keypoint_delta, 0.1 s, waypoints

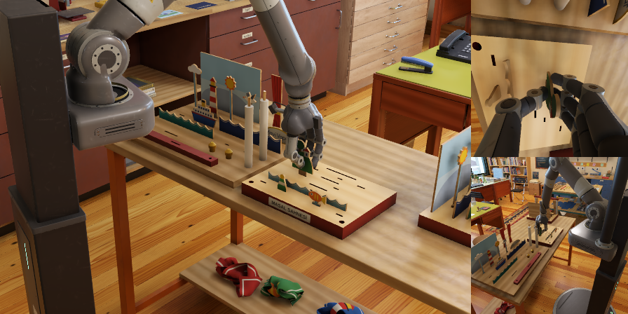R 192 830 1680, 11 99 12, 67 -16 73, 0, tips 0 -12 175, 30 10 177, 0 9 178, -30 9 178. Base. Camera 917, 0 44 90, 100 0 0

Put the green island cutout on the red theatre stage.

R500515500501500501501500501t500529483i500485493m500485493r500484492 B501500500
